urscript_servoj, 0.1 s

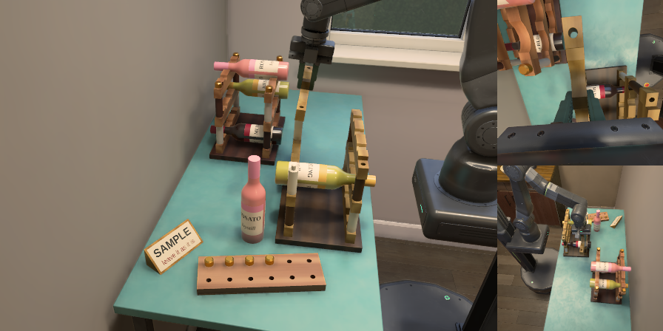R joints 8 23 90 0 63 -98, 500 -129 291, 8 -1 -100, -100 -1 -8, 21. Torso joints 485. Base. Camera 452 985 757, 15 -82 -55, -98 -19 1
servoj([0.1412, 0.4052, 1.5666, -0.0015, 1.0908, -1.7186])
rq_move(206)
set_torso([0.485])
set_base([0.000, 0.000, 0.0000])

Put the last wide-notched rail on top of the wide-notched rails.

servoj([0.0160, 0.3919, 1.5721, -0.0040, 1.1259, -1.6043])
rq_move(255)
set_base([0.000, 0.000, 0.0001])
